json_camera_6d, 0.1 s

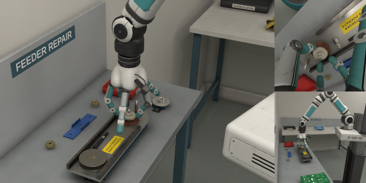R -24 54 1213, -2 87 50, -88 -25 40, 45, tips 0 -31 146, 113 -37 129, 18 24 146, -18 25 147, -111 -36 131. Base. Camera 725, 2 -87 -50
{"arm": {"position": [-0.024, 0.054, 1.213], "rotation": [-0.473, 0.434, -0.767, -0.881, -0.248, 0.403], "gripper": 0.045, "thumb": [0.000, -0.031, 0.146], "index": [0.113, -0.037, 0.129], "middle": [0.018, 0.024, 0.146], "ring": [-0.018, 0.025, 0.147], "little": [-0.111, -0.036, 0.131]}, "base": [0.000, 0.000, 0.000]}

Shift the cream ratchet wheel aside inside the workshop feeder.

{"arm": {"position": [-0.024, 0.062, 1.218], "rotation": [-0.473, 0.433, -0.767, -0.881, -0.253, 0.401], "gripper": 0.045, "thumb": [0.000, -0.030, 0.147], "index": [0.113, -0.037, 0.129], "middle": [0.018, 0.024, 0.146], "ring": [-0.018, 0.024, 0.147], "little": [-0.113, -0.037, 0.128]}, "base": [0.000, 0.000, 0.000]}
